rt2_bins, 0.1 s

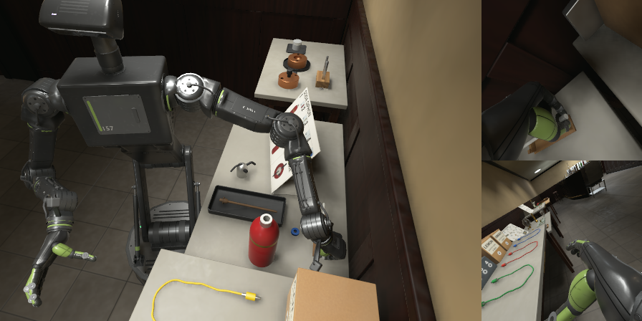R 506 -102 223, 64 64 -42, 71 -71 1, 96, tips 15 -27 114, 21 121 115, 4 121 116, -12 122 112, -29 118 91. L 421 627 78, -21 -11 -97, -23 -96 16, 0, tips 15 -35 124, 16 -56 125, 7 -44 63, -10 -42 57, -22 -41 51. Base. Camera 810 317 966, -69 6 -72, 7 100 1

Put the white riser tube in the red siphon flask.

0 128 128 128 128 128 128 0 128 128 128 128 128 128 128 128 128 128 128 128 128 128 128 125 129 140 128 128 128 254 128 128 128 128 128 128 128 128 128 128 128 128 128 128 128 128 128 128
